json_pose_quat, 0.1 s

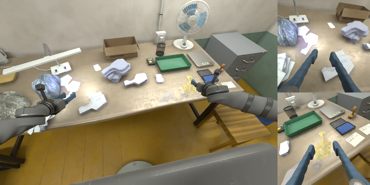R 519 -488 122, 76 -31 -57, -38 -93 0, 60. L 553 311 138, 81 -12 -57, -14 -99 0, 40. Camera 94 -14 670, 60 -11 -79, -18 -98 0
{"right": {"position": [0.519, -0.488, 0.122], "rotation": [0.089, 0.870, -0.172, 0.454], "gripper": 0.060}, "left": {"position": [0.553, 0.311, 0.138], "rotation": [0.033, 0.884, -0.061, 0.461], "gripper": 0.040}}

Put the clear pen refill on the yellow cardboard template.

{"done": true}
